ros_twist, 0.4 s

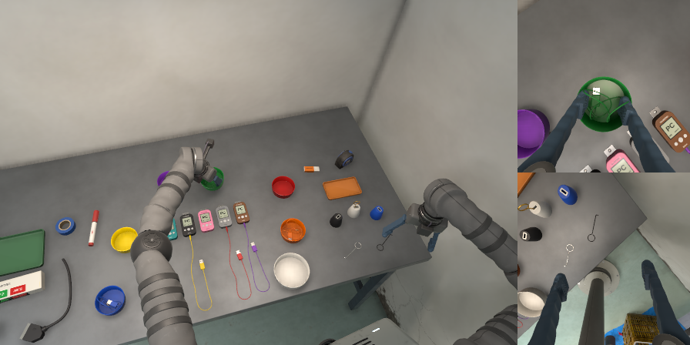R 435 -385 193, 0 0 -100, -42 -91 0, 124. L 788 213 68, 33 -21 -92, -61 -79 -4, 51. Camera 19 162 1227, 56 -9 -83, -10 -99 4

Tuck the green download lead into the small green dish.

right_twist: {linear: {x: 0.000, y: 0.000, z: 0.000}, angular: {x: 0.00, y: 0.00, z: 0.00}}
right_gripper: {position: 0.124}
left_twist: {linear: {x: -0.008, y: 0.006, z: -0.064}, angular: {x: 0.09, y: 0.09, z: -0.01}}
left_gripper: {position: 0.090}
